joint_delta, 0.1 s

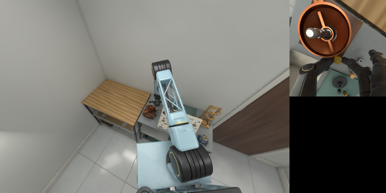R joints -6 69 -9 96 36 15 -28, 715 -10 108, 4 0 -100, 100 -6 4, 19, tips 0 -22 175, 30 100 174, 0 20 177, -30 100 174. Torso joints 858. Base. Camera 17 197 1185, 64 -5 -77, -8 -100 0

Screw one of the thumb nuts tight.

R500500500500500500500485t500510496i500497502m500485494r500498501 B500500500
